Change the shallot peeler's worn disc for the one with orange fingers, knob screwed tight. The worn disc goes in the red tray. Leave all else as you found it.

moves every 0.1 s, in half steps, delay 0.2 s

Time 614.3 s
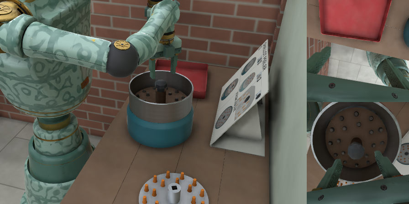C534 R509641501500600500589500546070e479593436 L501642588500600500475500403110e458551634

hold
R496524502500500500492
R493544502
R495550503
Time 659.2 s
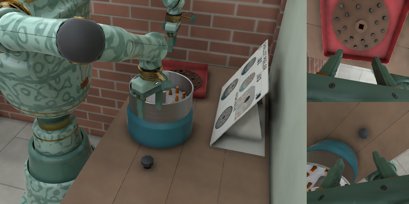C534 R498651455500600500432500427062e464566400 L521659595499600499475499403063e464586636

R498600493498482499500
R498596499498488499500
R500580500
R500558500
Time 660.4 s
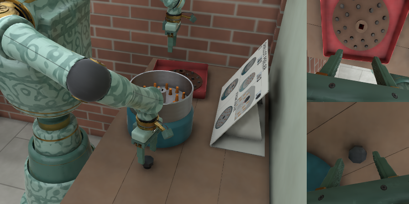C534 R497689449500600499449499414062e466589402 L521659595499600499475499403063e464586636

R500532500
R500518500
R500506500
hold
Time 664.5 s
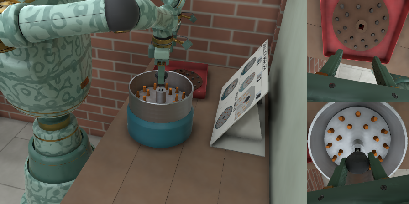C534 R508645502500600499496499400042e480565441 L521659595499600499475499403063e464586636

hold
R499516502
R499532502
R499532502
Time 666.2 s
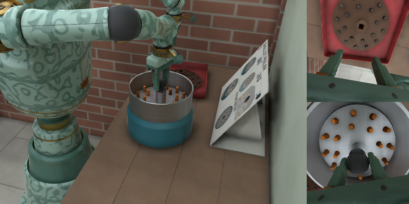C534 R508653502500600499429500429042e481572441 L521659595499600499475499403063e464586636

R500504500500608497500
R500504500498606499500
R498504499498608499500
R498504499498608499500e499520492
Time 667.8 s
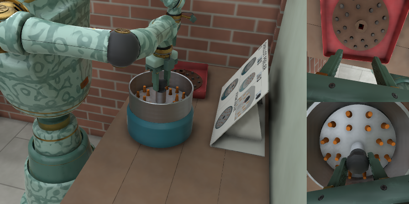C534 R508654502501600500572500569042e480586437 L521659595499600499475499403063e464586636

R499504502500606500500
R500502503502608501500
R500502503502600501500e494534500
R500502503500560500500
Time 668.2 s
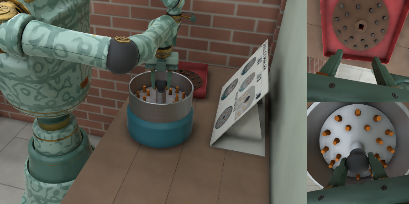C534 R508654502501600499599499485042e480591436 L521659595499600499475499403063e464586636

R500502503502522501500
hold
hold
R500502500500500500500
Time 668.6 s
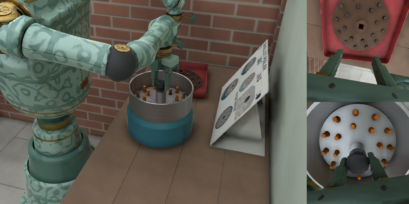C534 R508654502500600499581499441042e479596436 L521659595499600499475499403063e464586636

hold
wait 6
R500502500500450500512
R502504501502400501500
R500504503502384501500
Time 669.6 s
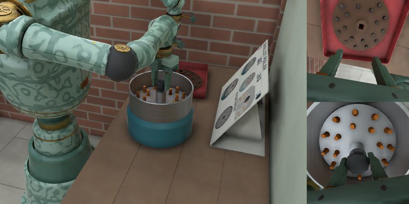C534 R508654502500600499583499445045e479596436 L521659595499600499475499403063e464586636

R499502502500384500500
R498500499500384500500
R498502499500386500500
R498502499500386500500
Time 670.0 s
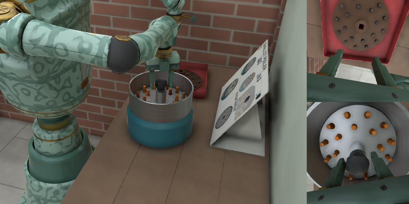C534 R508654502500600500595500530054e480590437 L521659595499600499475499403063e464586636

R498502499500384500500
R500502500500382500500
R500502500500384500500
R500502500500384500500
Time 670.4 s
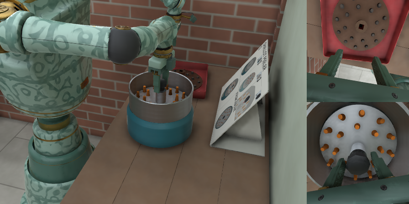C534 R508654502500600499536501593054e481584437 L521659595499600499475499403063e464586636

R498502499500384500500
R498502499500384500500
R498502499500386500500
R500502500502384501500
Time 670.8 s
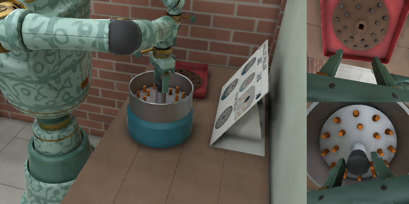C534 R508654502500600499450501586054e481579439 L521659595499600499475499403063e464586636

R500502500502384501500
R500502500500384500500
R498502499500384500500
R500500500500384500500
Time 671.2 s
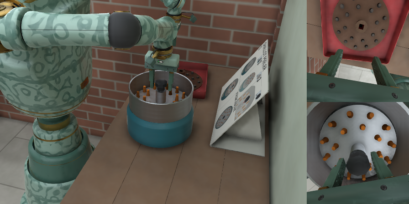C534 R508654502500600500401500515054e481575440 L521659595499600499475499403063e464586636

R498502499500384500500
R500502500500384500500
R500502500500384500500
R499502502500384500500
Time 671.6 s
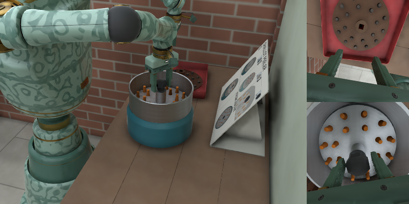C534 R508654502500600500427500432054e481572441 L521659595499600499475499403063e464586636

R497502500500400500478
R498502499500482500500e501506498
R498502499500572500500
R500502500500610500500
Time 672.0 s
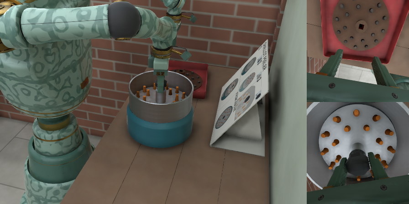C534 R508654502501600500492500400043e481570442 L521659595499600499475499403063e464586636

R500502500500616500500
R500502500500616500500
R500502500500616500500
R500502500500618500500
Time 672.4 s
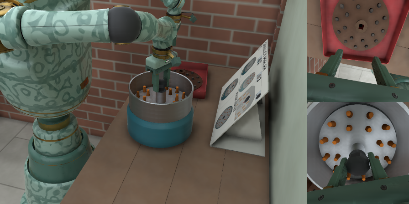C534 R508654502500600500422500437042e481573441 L521659595499600499475499403063e464586636

R500502500500618500500
R500502500500616500500
R500502500500616500500
R500502500500616500500
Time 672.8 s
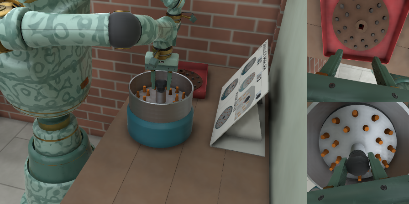C534 R508655502500600500403500522042e481575440 L521659595499600499475499403063e464586636

R500502500500616500500
R500502500501616498500e499524492
R500502500501616498500
R500502500500616500500
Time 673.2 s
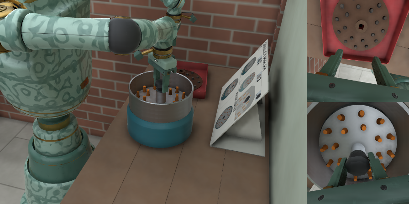C534 R508655502500600500457500590042e481578439 L521659595499600499475499403063e464586636

R500502500500616500500
R500502500501616498500
R501502498500616500500
R501500498500618500500
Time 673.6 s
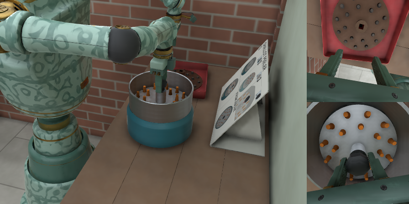C534 R508655502500600500543500590042e481584438 L521659595499600499475499403063e464586636

R501500498501616498500
R500500500500616500500
R501500498500616500500
R501500498501616498500
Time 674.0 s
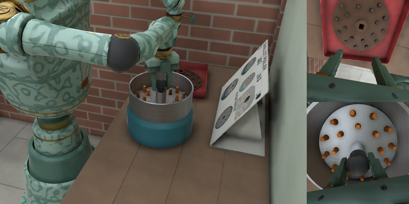C534 R508655502500600500597500522042e480589437 L521659595499600499475499403063e464586636

R501500498500610500500
R501500498500568500500
R501500498501522498500
hold
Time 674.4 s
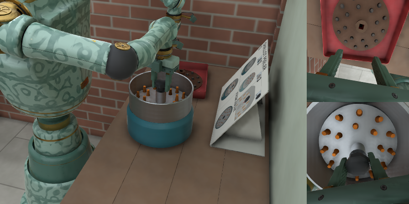C534 R508655502500600500583500444042e479595436 L521659595499600499475499403063e464586636

hold
R500502500500500500500
hold
hold
hold
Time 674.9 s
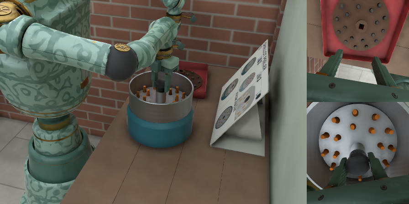C534 R508655502500600500580500440042e479595436 L521659595499600499475499403063e464586636

R500502500500448500511
R501500498500398500500
R500500500500382500500
R497502500500382500500
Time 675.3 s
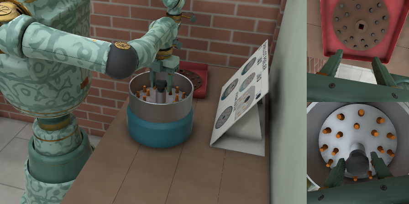C534 R508655502500600500593500463053e479594436 L521659595499600499475499403063e464586636

R497502500500384500500
R500500500500384500500
R500500500500384500500
R497502500500384500500
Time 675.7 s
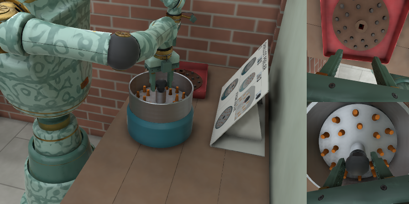C534 R508655502500600500587500550053e480588437 L521659595499600499475499403063e464586636

R497502500500384500500
R500502500500384500500
R500500500502384501500
R498500499502384501500
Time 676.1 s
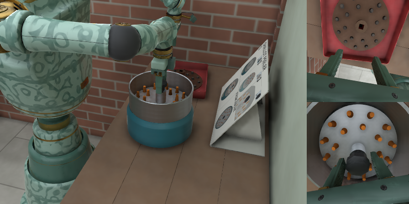C534 R508655502500600499525501597053e481582438 L521659595499600499475499403063e464586636

R498502499500384500500
R500502500501384498500
R500502500500384500500
R498500499500384500500
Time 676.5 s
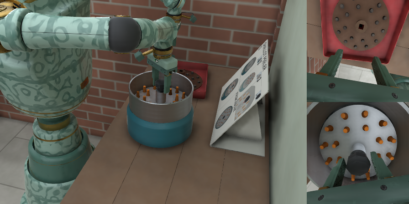C534 R508655502500600500440500580053e481578439 L521659595499600499475499403063e464586636

R498500499500386500500
R500500500500386500500
R500502500500384500500
R499502502500382500500
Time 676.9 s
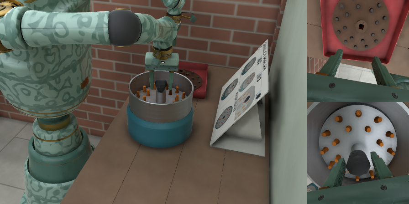C534 R508654502500600500400500492053e481574440 L521659595499600499475499403063e464586636

R498502499500382500500
R498502499500386500500
R498502499500384500500
R499500502500400500478
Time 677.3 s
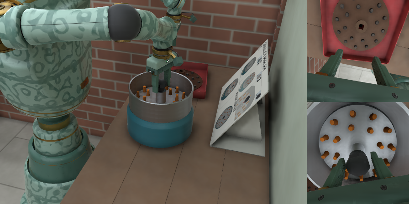C534 R508655502501600500444500417053e481571442 L521659595499600499475499403063e464586636

R500500500500484500500
R498502499499572502500e501510498
R498502499499610502500
R498502499500618500500
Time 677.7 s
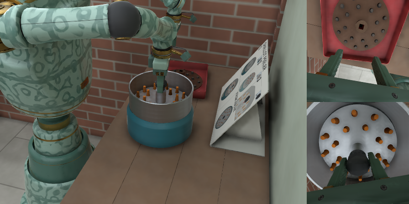C534 R508655502501600500478500402043e481570442 L521659595499600499475499403063e464586636

R498502499500616500500
R500502500500616500500
R500502500500616500500
R500502500500616500500
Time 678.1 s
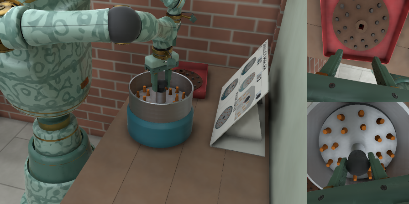C534 R508655502500600500415500447042e481572441 L521659595499600499475499403063e464586636

R500502500500616500500
R500502500500618500500
R500500500500618500500e499522489
R500500500500616500500
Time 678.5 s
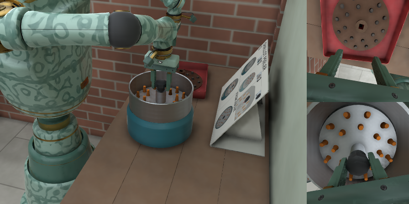C534 R508655502500600500410500543042e481575440 L521659595499600499475499403063e464586636

R500500500500616500500
R500500500500618500500
R500500500500618500500
R501500498501616498500
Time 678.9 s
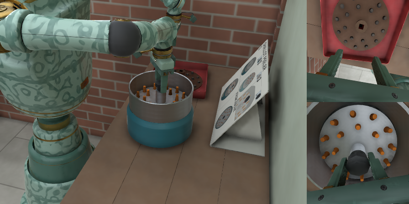C534 R508655502500600499478500598042e481580439 L521659595499600499475499403063e464586636

R501500498501616498500
R501500498500616500500
R501500498500616500500
R501500498501618498500
